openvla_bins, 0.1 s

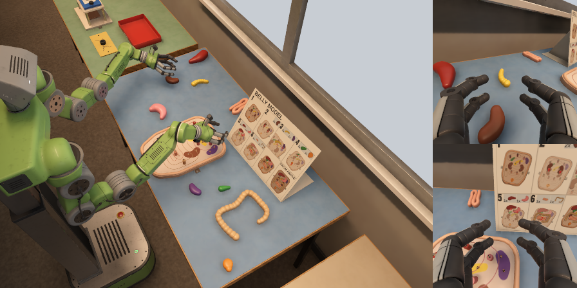R 15 -55 1523, 64 -3 76, 61 63 -49, 47, tips 18 -32 146, 18 31 147, -18 29 147, -18 -29 147. L -234 -416 1837, 92 27 27, -1 73 -69, 56, tips 18 36 147, 18 -36 147, -18 -36 146, -18 36 146. Base. Camera 1316, 0 -61 -79

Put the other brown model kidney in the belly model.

128 128 128 128 128 128 94 128 128 128 128 128 128 128 128 128 128 128 128 120 130 131 133 124 139 114 128 128 128 128 128 128 128 128 128 128 128 128 128 128 128
